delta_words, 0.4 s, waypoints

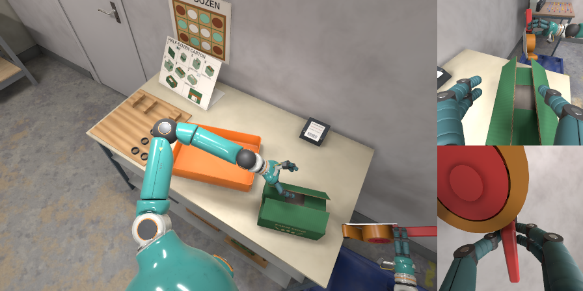R 680 951 250, 26 -7 96, -53 -84 8, 16, tips 0 -18 146, 12 14 146, -12 16 146. L 285 879 427, 82 57 -10, -19 9 -98, 95, tips 0 57 145, 12 -56 146, -12 -56 146. Base. Camera 1117, 0 83 56, 100 1 0

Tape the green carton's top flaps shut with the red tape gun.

R right 1 away 1 tipaway 0 close 15t500528486i500476487m500482493 L right 1 open 1t500500500i500500500m500500500 B461532452
